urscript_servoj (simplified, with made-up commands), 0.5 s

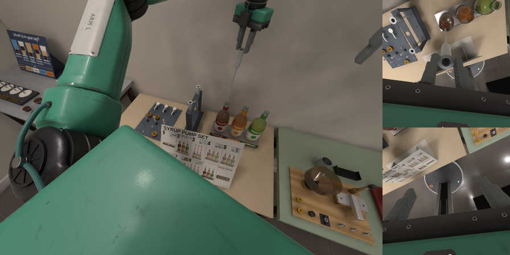R joints 136 33 -102 100 -50 98 -115, 485 -126 710, 0 0 -100, 0 -100 0, 110. L joints 116 31 -105 76 112 -94 27, 677 197 583, 0 0 -100, -27 -96 0, 27. Torso joints 770. Base. Head 35 54. Camera 115 42 831, 47 33 -82, 57 -82 0
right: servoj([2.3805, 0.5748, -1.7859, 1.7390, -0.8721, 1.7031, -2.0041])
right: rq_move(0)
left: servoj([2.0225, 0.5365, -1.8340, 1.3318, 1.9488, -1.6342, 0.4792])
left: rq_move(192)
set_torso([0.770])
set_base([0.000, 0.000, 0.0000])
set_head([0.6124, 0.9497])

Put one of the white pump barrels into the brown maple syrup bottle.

right: servoj([2.3815, 0.5743, -1.7854, 1.7370, -0.8712, 1.7048, -2.0049])
left: servoj([1.9163, 0.5659, -1.8934, 1.4233, 1.8773, -1.4802, 0.5186])
left: rq_move(253)
set_torso([0.769])
set_base([0.000, 0.000, 0.0002])
